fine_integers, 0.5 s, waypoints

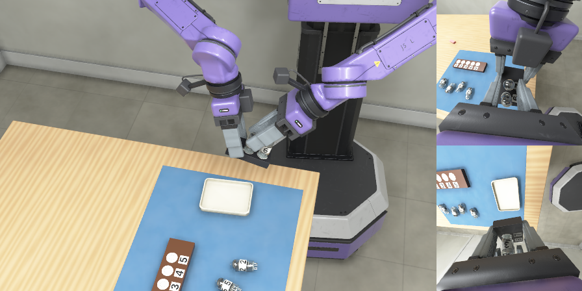R 545 -267 154, 24 20 -95, -97 6 -23, 54. L 550 -230 179, 11 -75 -65, -97 6 -24, 34. Camera 1299 -220 1019, -65 -8 -76, -8 100 -3
54482,-26740,15423,-19616,20322,-348,5363,55034,-23040,17924,16196,-19219,9810,3450

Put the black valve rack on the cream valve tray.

54448,-26726,15378,-19610,20315,-344,4353,54662,-20357,20528,16200,-19214,9813,3450
